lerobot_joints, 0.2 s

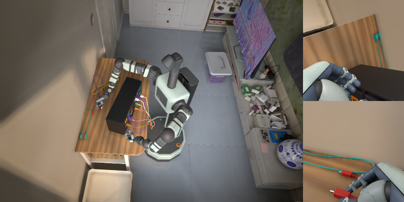R joints 105 48 6 92 -30 19 0, 558 -338 35, 37 63 -68, 82 -57 -8, 3, tips 13 26 104, 14 46 106, 6 38 55, -8 36 48. L joints 121 25 2 115 -49 -1 59, 467 62 187, 3 -100 8, -50 5 87, 24, tips 12 -21 104, 18 -58 106, 3 -57 105, -10 -58 102. Torso joints 714. Base. Camera 724 689 1658, -32 -45 -83, -85 52 5
{"right_j1.pos": 104.7, "right_j2.pos": 47.7, "right_j3.pos": 6.4, "right_j4.pos": 91.6, "right_j5.pos": -30.0, "right_j6.pos": 18.8, "right_j7.pos": 0.1, "right_grip.pos": 4, "right_thumb_x.pos": 12.7, "right_thumb_y.pos": 26.0, "right_thumb_z.pos": 104.5, "right_index_x.pos": 13.5, "right_index_y.pos": 46.3, "right_index_z.pos": 105.7, "right_middle_x.pos": 5.6, "right_middle_y.pos": 37.7, "right_middle_z.pos": 54.8, "right_ring_x.pos": -8.5, "right_ring_y.pos": 35.6, "right_ring_z.pos": 48.5, "left_j1.pos": 120.9, "left_j2.pos": 24.5, "left_j3.pos": 1.7, "left_j4.pos": 115.3, "left_j5.pos": -49.1, "left_j6.pos": -1.4, "left_j7.pos": 59.1, "left_grip.pos": 29, "left_thumb_x.pos": 12.5, "left_thumb_y.pos": -21.4, "left_thumb_z.pos": 104.1, "left_index_x.pos": 17.6, "left_index_y.pos": -57.9, "left_index_z.pos": 105.6, "left_middle_x.pos": 3.5, "left_middle_y.pos": -57.3, "left_middle_z.pos": 105.1, "left_ring_x.pos": -10.4, "left_ring_y.pos": -57.8, "left_ring_z.pos": 102.2, "t1.pos": 713.5, "forward.pos": 0.0, "left.pos": 0.0, "turn_left.pos": 0.0}

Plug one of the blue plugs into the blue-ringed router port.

{"right_j1.pos": 106.2, "right_j2.pos": 48.3, "right_j3.pos": 6.9, "right_j4.pos": 90.6, "right_j5.pos": -28.9, "right_j6.pos": 18.9, "right_j7.pos": 2.0, "right_grip.pos": 0, "right_thumb_x.pos": 13.0, "right_thumb_y.pos": 32.8, "right_thumb_z.pos": 102.9, "right_index_x.pos": 14.6, "right_index_y.pos": 39.0, "right_index_z.pos": 103.2, "right_middle_x.pos": 5.6, "right_middle_y.pos": 37.8, "right_middle_z.pos": 54.8, "right_ring_x.pos": -8.4, "right_ring_y.pos": 35.6, "right_ring_z.pos": 48.4, "left_j1.pos": 120.9, "left_j2.pos": 24.5, "left_j3.pos": 1.7, "left_j4.pos": 115.2, "left_j5.pos": -49.1, "left_j6.pos": -1.4, "left_j7.pos": 59.2, "left_grip.pos": 29, "left_thumb_x.pos": 12.6, "left_thumb_y.pos": -21.1, "left_thumb_z.pos": 104.1, "left_index_x.pos": 17.6, "left_index_y.pos": -57.8, "left_index_z.pos": 105.6, "left_middle_x.pos": 3.5, "left_middle_y.pos": -57.5, "left_middle_z.pos": 105.1, "left_ring_x.pos": -10.4, "left_ring_y.pos": -57.8, "left_ring_z.pos": 102.2, "t1.pos": 713.5, "forward.pos": 0.0, "left.pos": 0.0, "turn_left.pos": 0.0}
